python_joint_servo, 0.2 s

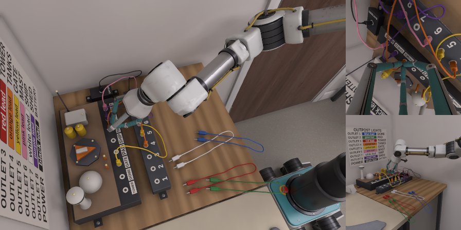R joints 49 38 -53 78 30 -69 -66, 781 -373 84, 52 -19 -83, -10 96 -28, 4, tips 0 -10 198, 5 3 198, -8 4 198. Torso joints 422. Base. Camera 756 39 802, -20 -47 -86, -95 32 5
arm.servo_j([0.855, 0.656, -0.929, 1.362, 0.530, -1.211, -1.149])
arm.gripper.move(0.004)
arm.move_thumb(0.000, -0.010, 0.198)
arm.move_index(0.005, 0.003, 0.198)
arm.move_middle(-0.008, 0.004, 0.198)
torso.move(0.422)
base.move(0.000, 0.000, 0.000)

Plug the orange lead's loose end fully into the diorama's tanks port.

arm.servo_j([0.846, 0.701, -0.907, 1.490, 0.543, -1.297, -1.121])
arm.gripper.move(0.021)
arm.move_thumb(0.000, -0.017, 0.199)
arm.move_index(0.014, 0.008, 0.199)
arm.move_middle(-0.014, 0.009, 0.200)
